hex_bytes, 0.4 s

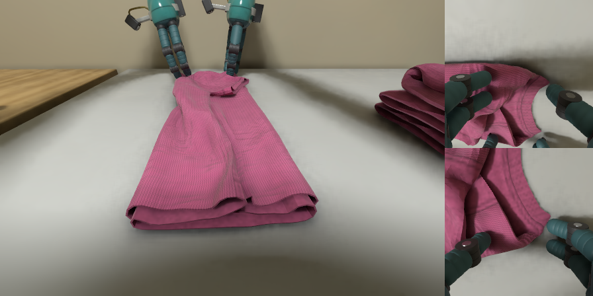R 21 97 483, -15 99 -7, 7 8 99, 56, tips 0 -37 146, 12 36 147, -12 36 147. L -92 97 474, 26 96 -11, -6 12 99, 54, tips 0 36 145, 12 -35 146, -12 -35 147. Base. Head 0 34. Camera 124, 0 56 83, 100 0 0

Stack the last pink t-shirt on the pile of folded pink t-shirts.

7FD7F580C8008008008DF800800800800800800800800800804803818800800800935800800800800800800800800800800800800800800
